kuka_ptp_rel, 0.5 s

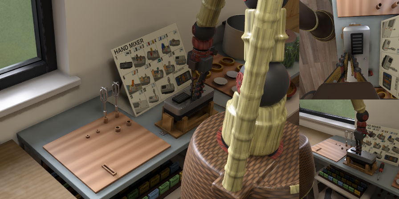R joints 39 21 42 91 1 25 -126, 434 -323 146, 0 1 -100, 100 -7 0, 8. Torso joints 377. Base. Camera -334 888 1038, 53 -64 -55, -75 -66 5

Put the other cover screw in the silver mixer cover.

PTP_REL {A1 0.15, A2 0.00, A3 0.03, A4 -0.04, A5 0.08, A6 -0.16, A7 -0.24}
GRIP(13.8)
